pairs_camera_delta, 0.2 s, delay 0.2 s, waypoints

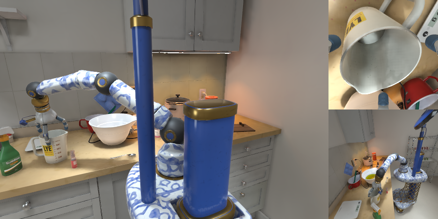R -581 123 922, -9 83 56, -27 -56 79, 124, tips 0 -70 147, 61 35 147, -60 35 147. Base. Camera 497, -1 -97 -25

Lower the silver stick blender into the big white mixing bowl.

position x=+8 y=-52 z=-25 rotation rx=+0.0 ry=+0.0 rz=-0.1 grip=-22 thumb thumb_x=+0 thumb_y=+10 thumb_z=+0 index index_x=-11 index_y=-6 index_z=+0 middle middle_x=+9 middle_y=-6 middle_z=+0 | base forward=+0 left=+0 turn_left=+0.0
